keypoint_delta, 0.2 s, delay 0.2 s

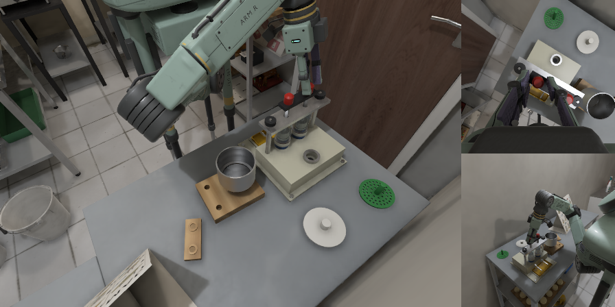R 165 367 497, 27 95 -13, -44 0 -90, 33. Base. Camera 609, -4 78 62, 100 6 0

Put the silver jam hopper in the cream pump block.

R487464480506505538464505470
